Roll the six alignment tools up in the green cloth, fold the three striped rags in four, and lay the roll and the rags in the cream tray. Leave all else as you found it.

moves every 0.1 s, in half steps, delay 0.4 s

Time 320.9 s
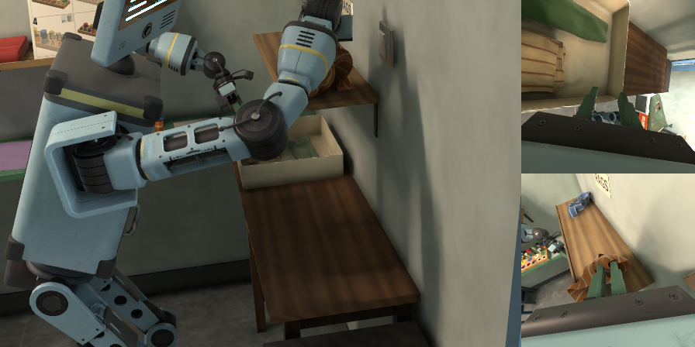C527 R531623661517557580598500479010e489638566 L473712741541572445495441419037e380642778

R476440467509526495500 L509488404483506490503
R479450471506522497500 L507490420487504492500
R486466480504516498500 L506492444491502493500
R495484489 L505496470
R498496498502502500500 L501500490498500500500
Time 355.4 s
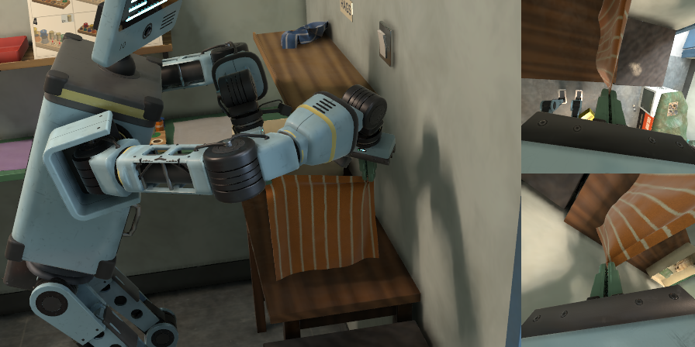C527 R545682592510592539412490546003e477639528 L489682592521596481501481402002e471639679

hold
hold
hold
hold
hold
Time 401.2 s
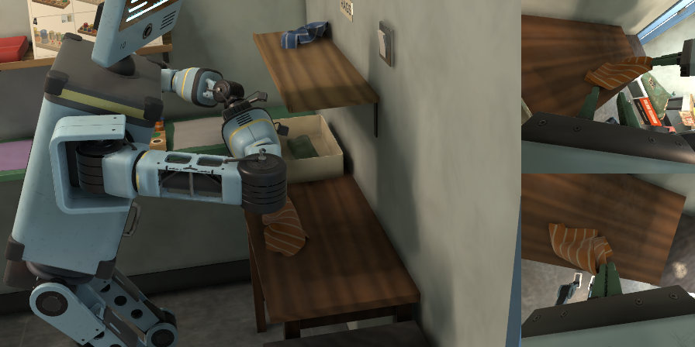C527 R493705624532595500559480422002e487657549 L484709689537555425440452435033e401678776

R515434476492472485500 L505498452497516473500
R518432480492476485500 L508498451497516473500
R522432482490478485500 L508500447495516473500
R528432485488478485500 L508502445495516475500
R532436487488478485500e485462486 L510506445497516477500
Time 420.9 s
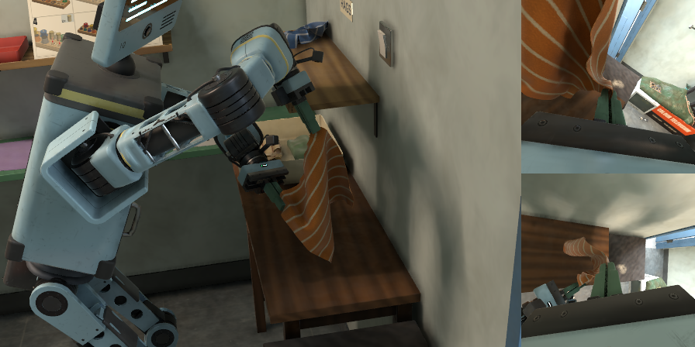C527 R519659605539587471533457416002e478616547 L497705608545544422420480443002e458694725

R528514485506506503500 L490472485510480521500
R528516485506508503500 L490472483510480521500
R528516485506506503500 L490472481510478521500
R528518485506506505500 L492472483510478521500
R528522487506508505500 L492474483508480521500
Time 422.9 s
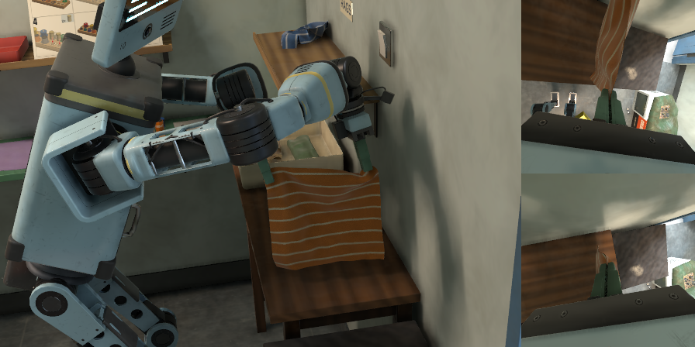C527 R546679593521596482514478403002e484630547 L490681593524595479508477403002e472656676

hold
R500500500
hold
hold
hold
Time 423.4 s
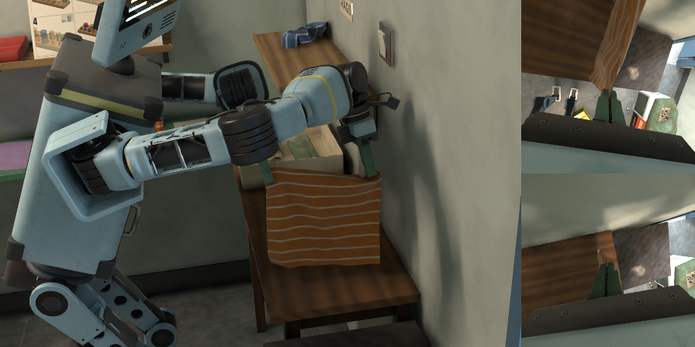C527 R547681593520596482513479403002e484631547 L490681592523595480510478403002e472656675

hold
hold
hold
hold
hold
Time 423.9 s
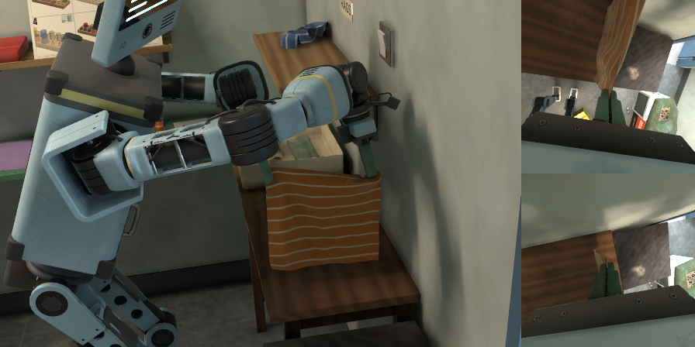C527 R547681593520596482513479403002e484631547 L490681592523595480510478403002e472656676

hold
hold
hold
hold
hold
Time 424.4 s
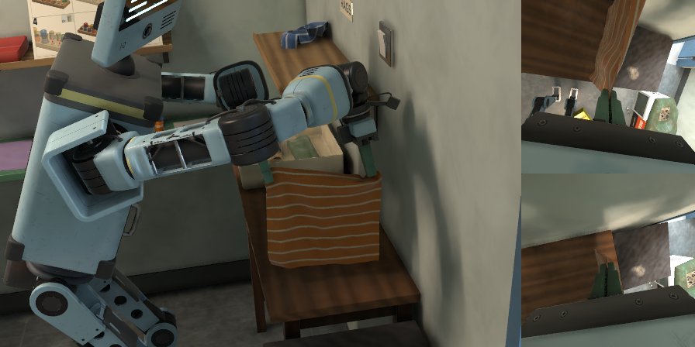C527 R547681593520596482513479403002e484631547 L490681592523595480510478403002e472656676

hold
hold
hold
hold
hold
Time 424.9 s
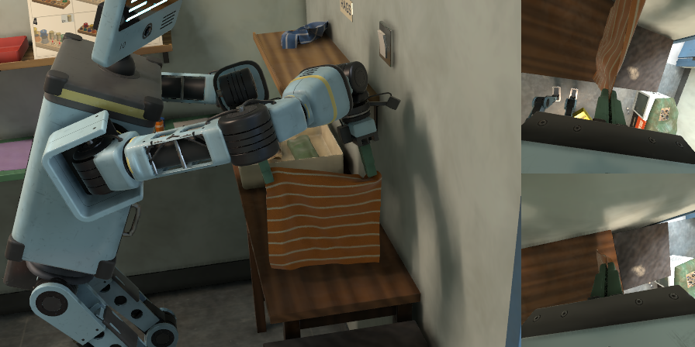C527 R547681593520596482513479403002e484631547 L490681592523595480510478403002e472656676

hold
hold
hold
hold
hold
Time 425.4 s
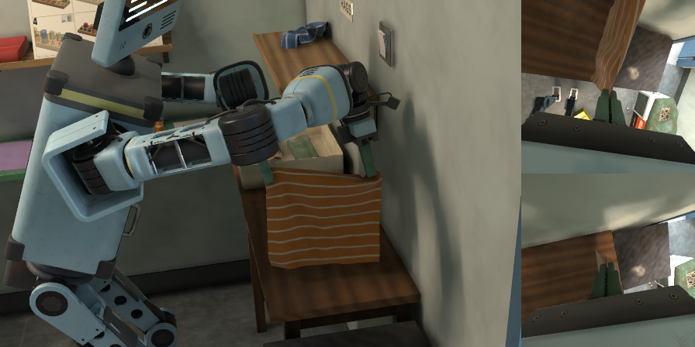C527 R547681593520596482513479403002e484631547 L490681592523595480510478403002e472656676

hold
hold
R499514508504502500500 L501514508498498502500e504500517
R498532520510502501500 L502532516496498504500e508502533
R496550536514500502500 L501548528494498503500e509522549
R496558550514500502500 L497556540492498503500
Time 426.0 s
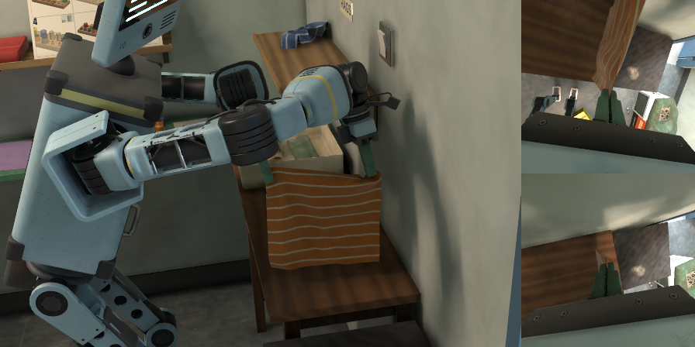C527 R547681593520596482513479403002e484631547 L490681592523595480510478403002e472656676

R493560562514500504500 L494560554490498503500
R492560570516498504500 L493560564490500501500
R490558573516500502500 L492558572492500499500
R490556573516500502500 L490558571492500499500
R490556573516500502500 L490558569492500499500
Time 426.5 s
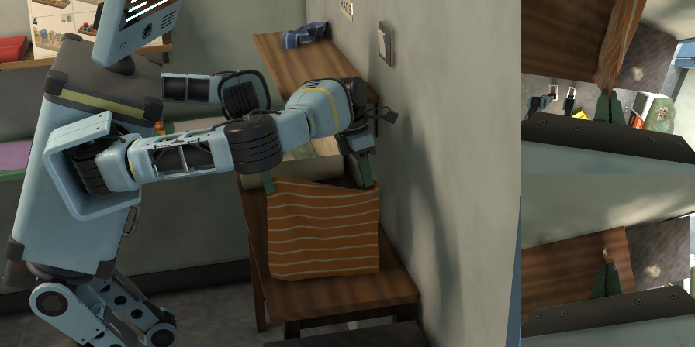C527 R546692602519598491512488401002e486637548 L490692599521595475512472405002e473661685

R490556571516500502500 L490558569492500499500
R490558571516500502500 L490558569492500499500e463558582
R490558571516500502500 L490558569492500499500
R490556571516498502500 L490556569494500499500
R490552571516500500500 L492552568494500499500
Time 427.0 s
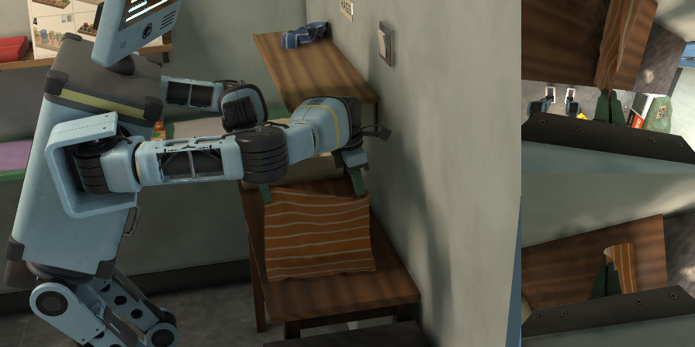C527 R543709623516598506513504401002e489649558 L487710620522592467512464408002e469678714

R488552571516500502500 L493552566494500499500
R490550571516500502500 L490552567494500499500
R490548569518500502500 L490550567494500499500
R490548569518500502500e493534542 L490548567494500499500
R490538567518500502500 L491538563494500499500
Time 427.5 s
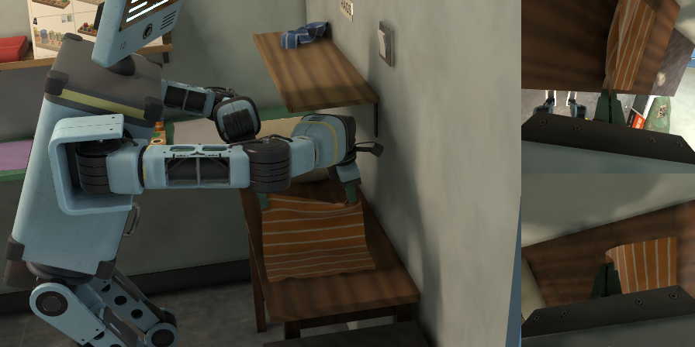C527 R540724643515597520513519403002e490660569 L485725639523589461512458410002e456689735

R491528565516500502500 L493528562
R491518561516500502500 L493518560
R491510561516500500500 L491510559e461478546
R492506557516500502500 L492504557e463474544
R492502553514500502500 L494502554e463478538
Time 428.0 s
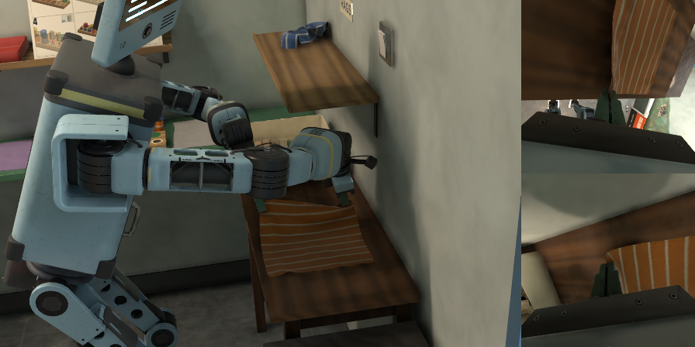C527 R538736662512593535512534407002e488669581 L482736657523587456511453412002e440692752

R495502544510500501500 L495502542e469482529
R497500530508500501500 L497502530
R498498514 L498500516
hold
R500500500
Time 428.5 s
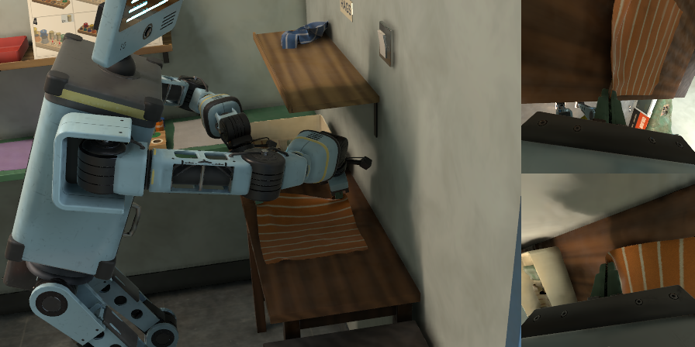C527 R536737676511588547511545412002e486674590 L480738671523587456511453412002e430686763

hold
hold
R501494494502500500500 L501492492506500501500
R502486484506500501500 L502482480512500501500
R505478470508500501500 L506474466518498502500
R504476462510498501500 L505472458524498505500
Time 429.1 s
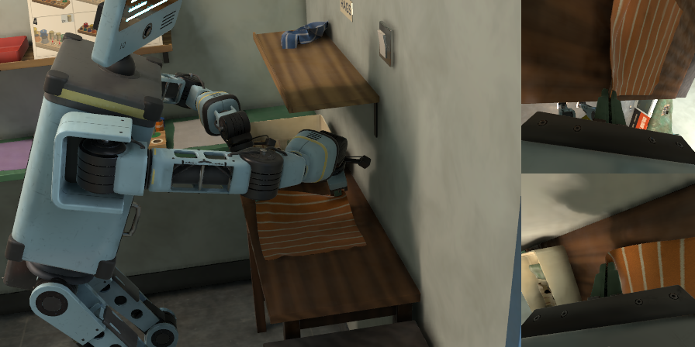C527 R536737678511587548511547413002e485674591 L480738673523587456511453412002e428685764

R505480458512498501500 L505476452528500505500
R507486455510500501500 L508484451530500503500
R508490451510500501500 L508492447530500503500
R508492447510500503500 L508494443530500503500e577488402
R506496444510500503500 L507496440530500503500
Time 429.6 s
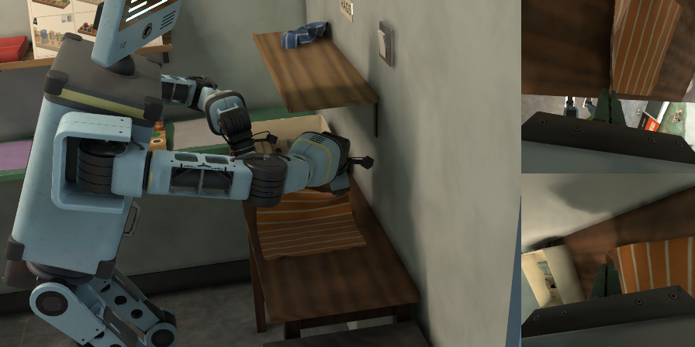C527 R537732670511583555512554416002e488674579 L481732664521594473513470405002e444686752

R506496444510500501500 L508498443528500503500
R508502447510500501500 L508504445526500505500
R508512447510500501500 L506510444526500505500e539476404
R508520449508500501500 L506520446524500503500e535468405
R506528450508500501500 L508526449522500502500e526468410
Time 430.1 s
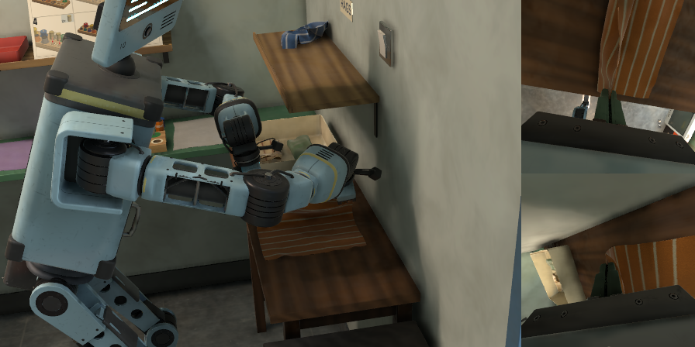C527 R539730658510579561510560421002e487675566 L483730651518598497513495401002e460684731

R505532454508500503500 L507530453520500502500e518474413
R507530458506500501500 L507528457518500502500e507486420
R504528462506500501500 L504528462514500502500
R504526466 L504524466512500501500
R503526472504500500500 L503524470512500501500
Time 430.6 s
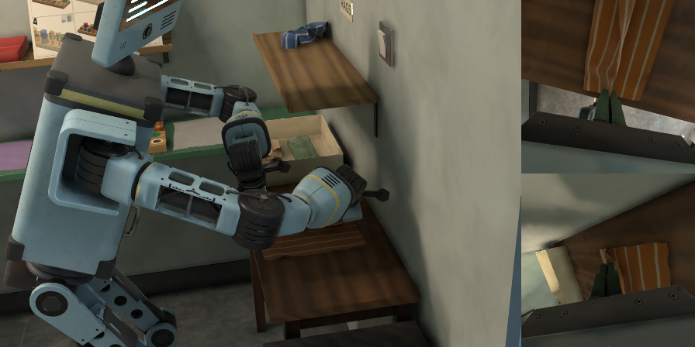C527 R541736642509573568510567427002e483682551 L485736635515597522513520403002e471676700

R505524476504500500500 L505524474512500501500
R502520480 L504520482508500501500
R501514488 L501514490504500500500
R500508496 L500508496
hold
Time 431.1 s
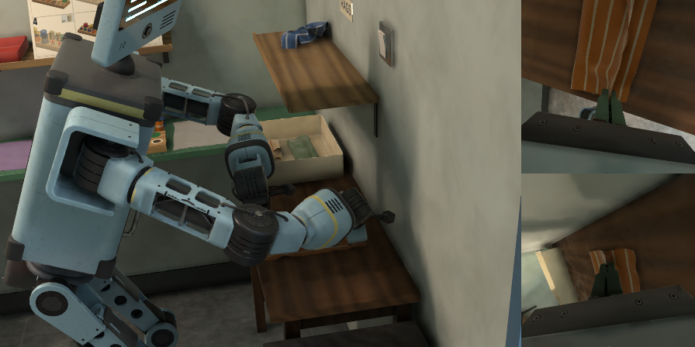C527 R542743634509570571509570430002e479687547 L486743626513593534512532406002e470678683

R500500500
hold
R500500500502500500510 L500500500500500500510
R500498498502498502508 L500498496502500500509
R501496494500498502511 L501496492502500500510
R503492488 L500494484
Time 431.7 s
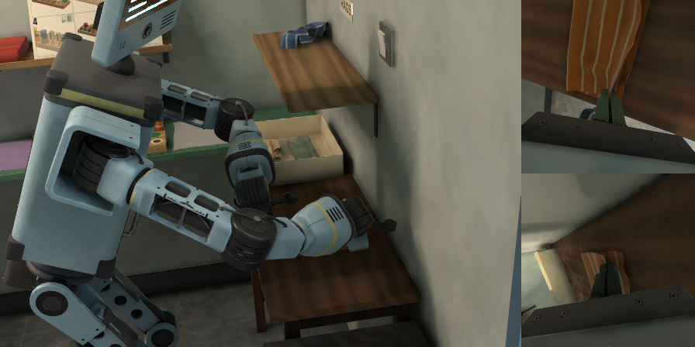C527 R542745632509570571509570430002e479688547 L487745624513593535512534407002e469679681

R502492480500500500507 L502492480498500500506
R503488474 L503486476
R503486470 L503480476496500498500
R502480466498500500500 L504472482494500497500
R502474466494500499500 L503464490492500499500
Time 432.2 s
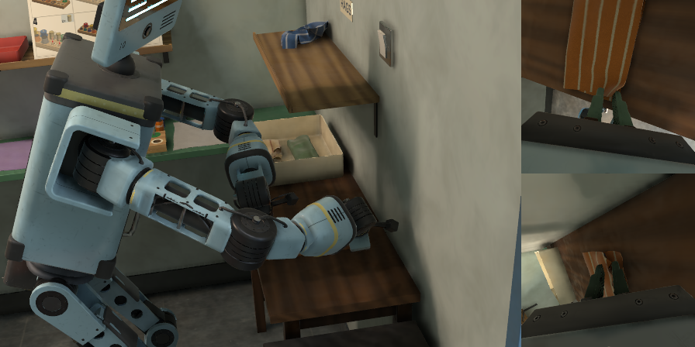C527 R542743629507569572509571430017e479687546 L487743621513593536512534407017e468678677

R499472472492500497500 L502458496488500499500
R494472481490496497505 L500458500484500498504
R491474489487486494500 L501460512482500498500
R491474495487478490503 L499462526478500498503
R488480499487472488500 L498468536478500498500
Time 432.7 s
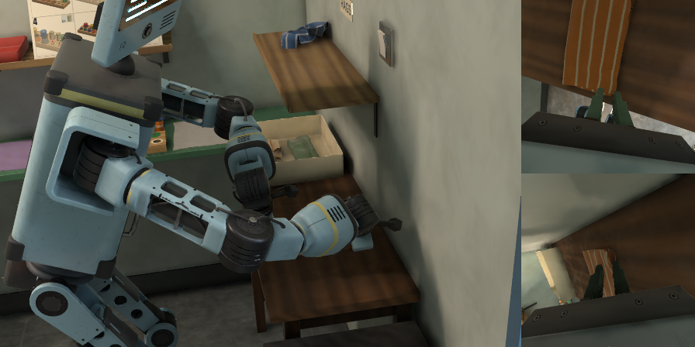C527 R543738621508572569510568428017e478683539 L488735617514595529513528405017e470674678

R488484497487468488503 L496472540478500498503
R490486497487468488500 L495478542480500498500
R494492497485468488500 L497484544480500498500
R498496502485470488500 L497488542480500498500
R497498506487470488504 L497492544482500498504
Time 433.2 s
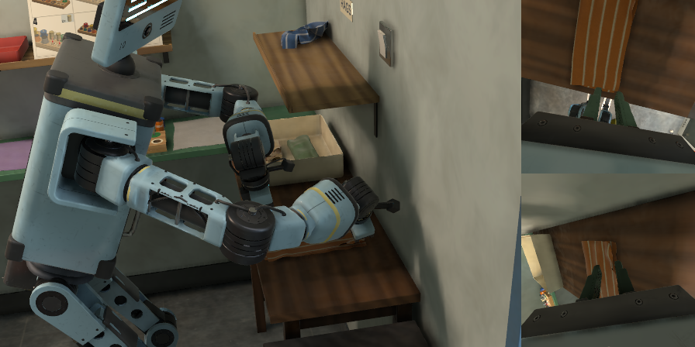C527 R540731619501579561531558425028e480678538 L487725624517598510513508401028e472672696

R497496510487472487500 L497492544482500498500
R497498512485472486500 L497494546482500498500
R496498516485470488500 L499494548482500498500
R496498520485470488504 L499494548482500498503
R496500522487470488500 L499494548484500498500
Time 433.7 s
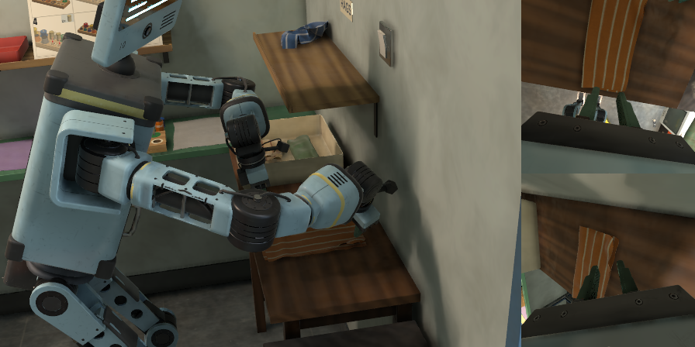C527 R539730620495586550558543431032e483674544 L486722636519598492513490401032e469675718

R498498522487470488500 L499496548486500498500
R498500522485470488500 L499496548486500498500
R497500524485472486500 L498496550486500498504
R497500524487472487500 L498496550486500498500
R496500522487472488503 L499498548488500499500
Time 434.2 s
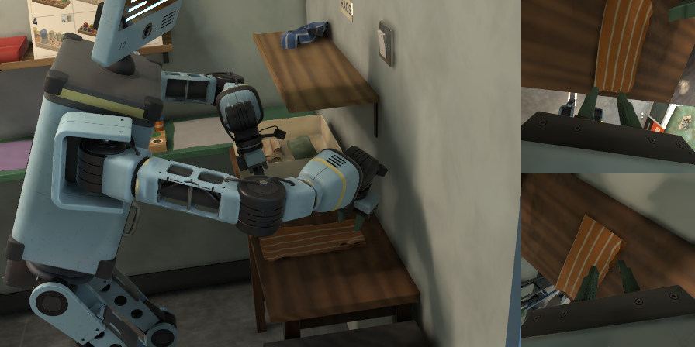C527 R537730625493593537580527446036e486671552 L486720649521595477513474404035e459677738

R498502520485472488500 L499500548488500499500e452492555
R500502520485472488500 L499500548490500499503
R500506520487472488500 L499500548490502499500
R502508520487472488500 L499502548490502499500
R504514521485472488500 L499506546490500499500
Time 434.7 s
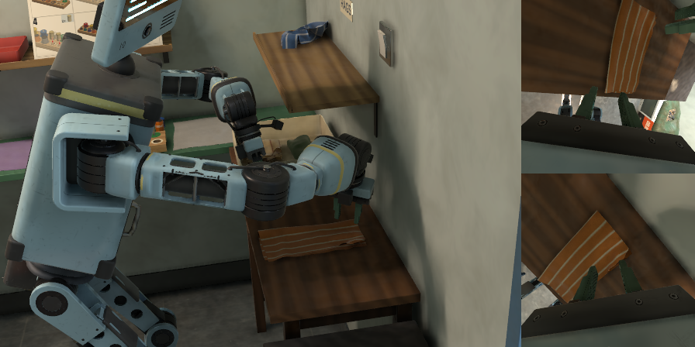C527 R537730631496597524593513465039e488668560 L486720661522592467513463408039e449678751

R503516523485470486500 L499506546492500499504
R503520523487470487500 L499508548492500499500
R505520523487470488500 L499506546494500499500
R504516519489476491500 L500506536496500500500
R502510514493484493500 L501506526496500500500
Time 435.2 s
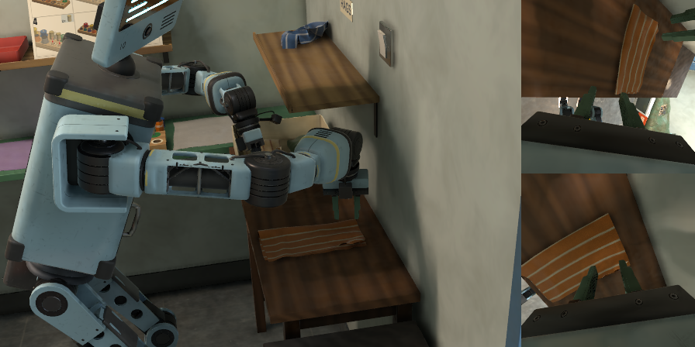C527 R537733637503600509600497494039e490667572 L485721676523587457511454412046e432675765

R503506506496492496500 L500504514
hold
hold
R502506500
R506514503
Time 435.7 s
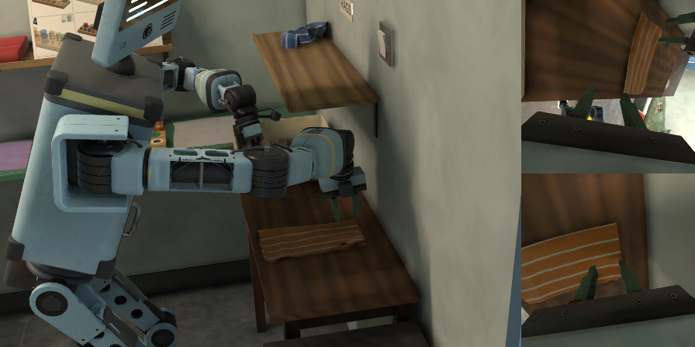C527 R539737641510599502599490513039e489667579 L485722685523585454511450414046e424674770

R511522505498500502500
R515526506498500502503
R515528506
R516528504500502502500
R512522503
R510516503
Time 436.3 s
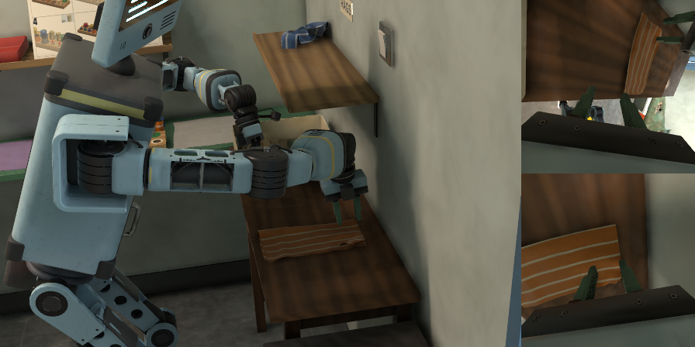C527 R540740642509600501599491513039e488670584 L485722684523585454511450414046e424674770

R506516503
R502516502
R500512500
R500510498
R496506500500500502500
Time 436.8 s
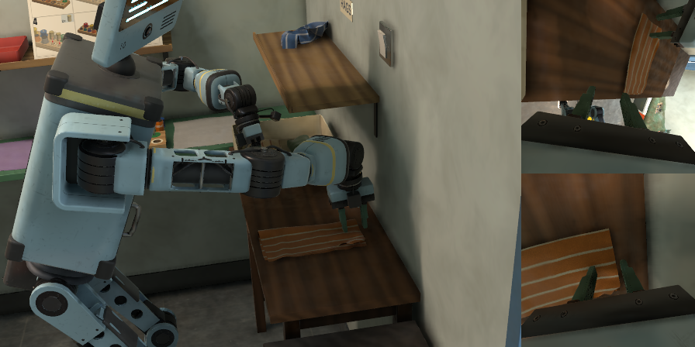C527 R544746643508600501599492513042e486673590 L485722685523585454511450414046e424674770

R494508499500500504500
R492508499497500506500
R490508499497500510500
R490510497499500512500
R490510497499500512500
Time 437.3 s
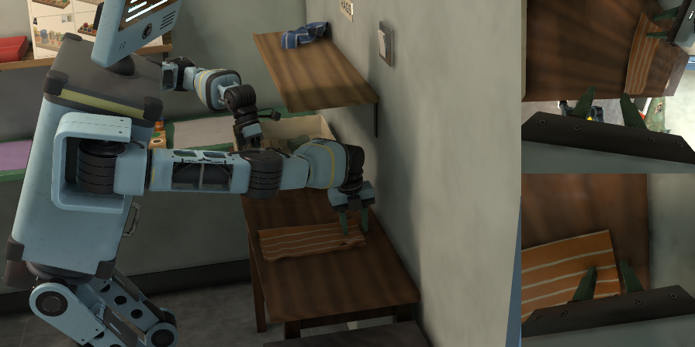C527 R543748643507600501599492513041e485674591 L485722684523585454511450414046e424674770

R490508499497500510500
R492508499499500508500
R496506500
hold
hold
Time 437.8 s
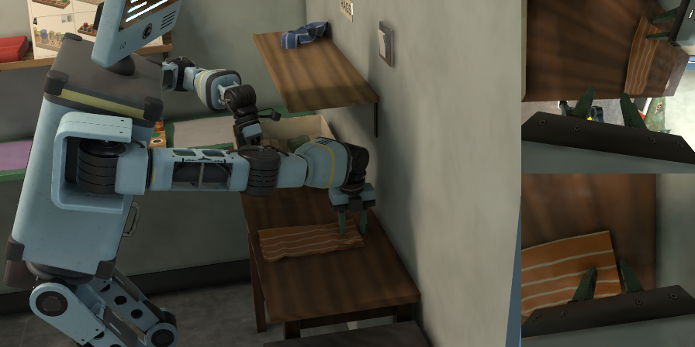C527 R542749643499600500599501513041e483675598 L485722685523585454511450414046e424674770

R498506500498500500495
R496506500498500500491
hold
R496506498500500500497
R496506498500500498500
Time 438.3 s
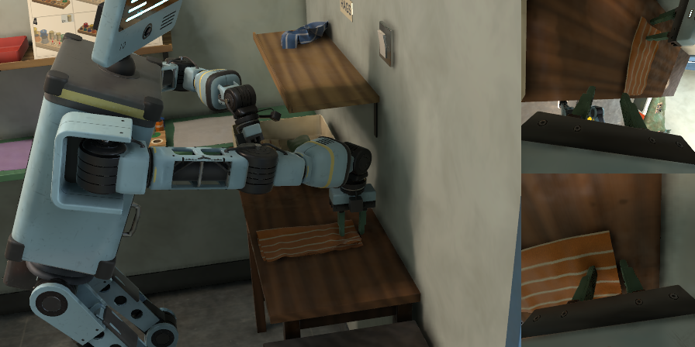C527 R541749643496600500599504513042e483675600 L485722684523585454511450414046e424674770

R496506498500500496497
R496506498501500494500
R496504498501500490495
R496504500502500486500
R496502500502500482495
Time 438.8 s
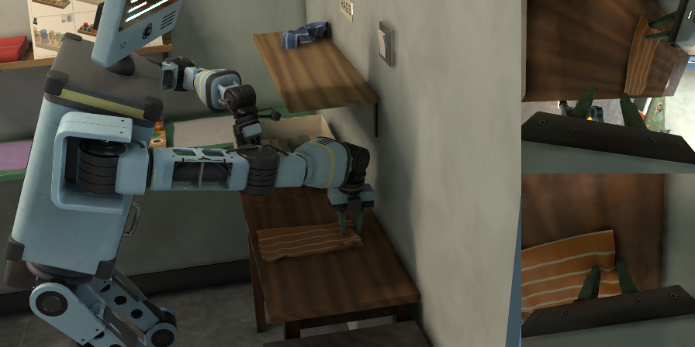C527 R540749643497600500599503513027e484675596 L485722684523585454511450414046e424674770

R494502499502500478500
R494502499504500478494
R494502499504500478500
R494502499503500476495e506486466
R492502499502500478500
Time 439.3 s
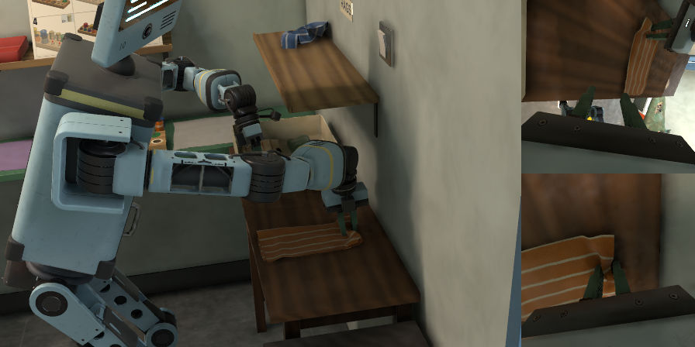C527 R539748642512599501599488513018e487673584 L485722684523585454511450414046e424674770

R492504499504500480495
R492504499504500484495
R492504499502500486495 L500500500
R494506499501500490495
R496506500
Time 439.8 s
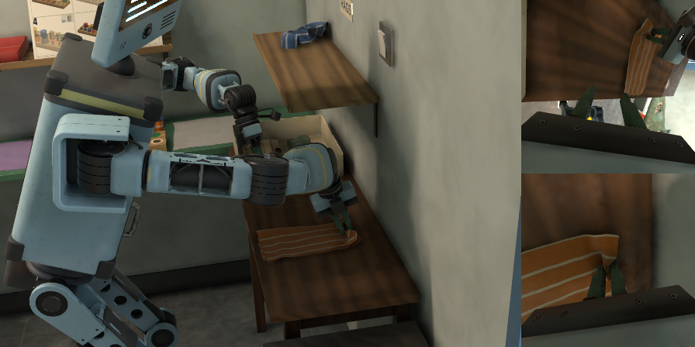C527 R538748642531595504594469512009e489671575 L485722685523585454511450414046e424674770

R496506500500500498500
hold
R496502500
R494496497
R490486497
